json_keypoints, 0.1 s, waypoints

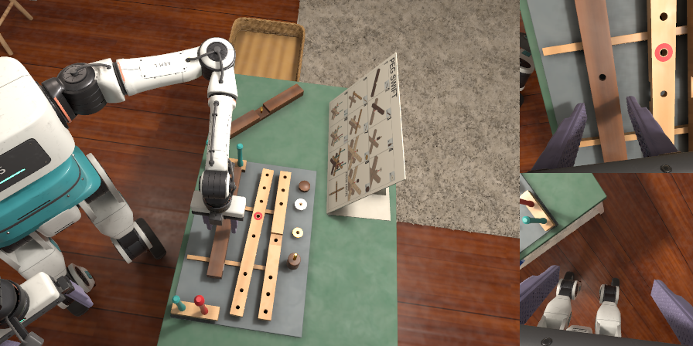R 436 -61 328, 0 0 -100, 0 -100 0, 128. L 391 352 77, 0 0 -100, 74 68 0, 56. Base. Camera 766 149 1172, -35 31 -88, 63 78 2
{"right": {"points": [436.0, -60.9, 447.7, 436.1, 13.1, 327.8, 436.1, -134.9, 327.7]}, "left": {"points": [391.1, 352.2, 196.5, 419.1, 378.2, 76.6, 363.0, 326.5, 76.5]}, "base": [0.0, 0.0, 0.000]}

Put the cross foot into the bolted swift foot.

{"right": {"points": [436.6, -61.1, 447.2, 436.7, 13.0, 327.3, 436.6, -135.0, 327.2]}, "left": {"points": [392.6, 351.9, 177.6, 420.6, 377.9, 57.6, 364.4, 326.2, 57.6]}, "base": [-1.2, 0.0, 0.000]}
